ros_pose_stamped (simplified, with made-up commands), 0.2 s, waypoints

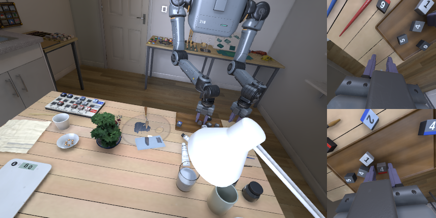R 456 19 28, 1 0 -100, -24 -97 0, 37. L 472 204 71, 0 0 -100, -79 -61 0, 32. Base. Camera 1199 -209 616, -80 -1 -59, -11 99 13
right_pose: {position: {x: 0.4564, y: 0.0189, z: 0.0278}, orientation: {x: 0.993, y: -0.118, z: 0.005, w: 0.000}}
right_gripper: {position: 0.0372}
left_pose: {position: {x: 0.4723, y: 0.2042, z: 0.0711}, orientation: {x: -0.899, y: 0.439, z: 0.001, w: 0.002}}
left_gripper: {position: 0.0322}
base: {forward: 0.0000, left: 0.0000, turn_left: 0.000}

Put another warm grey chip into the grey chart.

right_pose: {position: {x: 0.4564, y: 0.0189, z: 0.0278}, orientation: {x: 0.993, y: -0.115, z: 0.005, w: 0.000}}
right_gripper: {position: 0.0002}
left_pose: {position: {x: 0.4723, y: 0.2042, z: 0.0711}, orientation: {x: -0.898, y: 0.439, z: 0.001, w: 0.002}}
base: {forward: 0.0000, left: -0.0002, turn_left: 0.000}
